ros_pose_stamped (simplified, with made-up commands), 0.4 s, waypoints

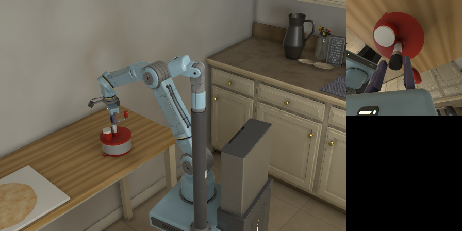R 577 -60 179, 1 0 -100, 82 -57 1, 38. Base. Camera -697 1260 1222, 49 -71 -50, -84 -54 -5
pose: {position: {x: 0.5768, y: -0.0597, z: 0.1787}, orientation: {x: 0.886, y: 0.464, z: 0.005, w: 0.002}}
gripper: {position: 0.0383}
base: {forward: 0.0000, left: 0.0000, turn_left: 0.000}

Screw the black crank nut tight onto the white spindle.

pose: {position: {x: 0.5775, y: -0.0440, z: 0.1791}, orientation: {x: 0.586, y: 0.810, z: 0.001, w: 0.004}}
